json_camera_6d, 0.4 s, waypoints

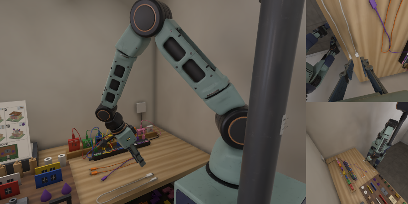R -60 255 770, 40 80 44, -54 -18 82, 28. Camera 518, 0 -98 -22
{"arm": {"position": [-0.060, 0.255, 0.770], "rotation": [-0.741, 0.565, -0.364, -0.543, -0.185, 0.819], "gripper": 0.028}}

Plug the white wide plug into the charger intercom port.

{"arm": {"position": [-0.034, 0.312, 0.799], "rotation": [-0.597, 0.766, -0.238, -0.553, -0.179, 0.814], "gripper": 0.028}}
